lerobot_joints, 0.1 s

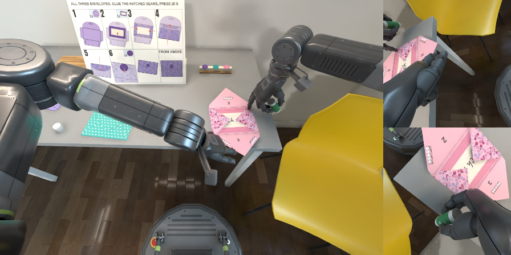R joints 104 46 -101 92 89 -86 -48, 514 -304 59, 5 -68 -73, -4 73 -68, 16, tips 14 36 125, 24 68 125, 5 68 124, -16 136 106, -36 119 90. L joints 101 16 -109 122 62 -55 48, 325 -51 4, -8 19 -98, -39 90 20, 0, tips 56 -104 74, 27 -142 98, 5 -40 64, -10 -37 59, -29 -36 55. Torso joints 186. Base. Head 0 49. Camera 147 -1 494, 53 0 -85, 0 -100 0
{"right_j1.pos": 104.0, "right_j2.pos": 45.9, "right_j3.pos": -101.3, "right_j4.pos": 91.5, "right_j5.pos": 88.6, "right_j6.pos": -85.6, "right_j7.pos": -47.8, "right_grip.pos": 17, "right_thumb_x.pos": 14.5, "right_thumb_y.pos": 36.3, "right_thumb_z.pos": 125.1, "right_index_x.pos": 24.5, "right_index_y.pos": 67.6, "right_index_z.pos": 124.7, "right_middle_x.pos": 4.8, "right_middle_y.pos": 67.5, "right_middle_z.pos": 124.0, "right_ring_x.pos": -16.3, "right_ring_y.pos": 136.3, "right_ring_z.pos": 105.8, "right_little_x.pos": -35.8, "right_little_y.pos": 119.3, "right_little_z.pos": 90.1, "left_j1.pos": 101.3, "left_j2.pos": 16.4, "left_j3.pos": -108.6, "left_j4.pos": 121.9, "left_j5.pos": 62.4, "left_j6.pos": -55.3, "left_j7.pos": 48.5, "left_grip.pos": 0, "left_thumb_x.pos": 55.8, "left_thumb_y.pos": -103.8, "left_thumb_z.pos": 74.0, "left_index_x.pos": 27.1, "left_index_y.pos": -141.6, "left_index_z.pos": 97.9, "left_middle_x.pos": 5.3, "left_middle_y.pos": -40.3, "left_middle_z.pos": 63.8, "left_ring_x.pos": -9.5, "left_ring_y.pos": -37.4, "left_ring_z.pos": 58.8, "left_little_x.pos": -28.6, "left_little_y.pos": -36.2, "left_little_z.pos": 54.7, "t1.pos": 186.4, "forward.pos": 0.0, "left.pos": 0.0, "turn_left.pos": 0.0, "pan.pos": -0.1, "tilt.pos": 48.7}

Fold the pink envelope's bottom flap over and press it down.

{"right_j1.pos": 103.9, "right_j2.pos": 45.3, "right_j3.pos": -101.8, "right_j4.pos": 91.2, "right_j5.pos": 88.2, "right_j6.pos": -86.1, "right_j7.pos": -47.5, "right_grip.pos": 1, "right_thumb_x.pos": 16.8, "right_thumb_y.pos": 56.4, "right_thumb_z.pos": 118.1, "right_index_x.pos": 22.3, "right_index_y.pos": 57.2, "right_index_z.pos": 121.2, "right_middle_x.pos": 5.3, "right_middle_y.pos": 58.4, "right_middle_z.pos": 120.7, "right_ring_x.pos": -18.1, "right_ring_y.pos": 139.2, "right_ring_z.pos": 103.2, "right_little_x.pos": -35.8, "right_little_y.pos": 119.2, "right_little_z.pos": 90.1, "left_j1.pos": 102.1, "left_j2.pos": 16.5, "left_j3.pos": -107.8, "left_j4.pos": 121.8, "left_j5.pos": 63.8, "left_j6.pos": -55.5, "left_j7.pos": 47.8, "left_grip.pos": 0, "left_thumb_x.pos": 56.4, "left_thumb_y.pos": -103.2, "left_thumb_z.pos": 74.0, "left_index_x.pos": 26.4, "left_index_y.pos": -142.6, "left_index_z.pos": 97.4, "left_middle_x.pos": 5.4, "left_middle_y.pos": -40.1, "left_middle_z.pos": 64.0, "left_ring_x.pos": -9.4, "left_ring_y.pos": -36.9, "left_ring_z.pos": 59.1, "left_little_x.pos": -28.5, "left_little_y.pos": -36.3, "left_little_z.pos": 54.9, "t1.pos": 186.1, "forward.pos": 0.1, "left.pos": -0.1, "turn_left.pos": 0.0, "pan.pos": 0.0, "tilt.pos": 48.7}
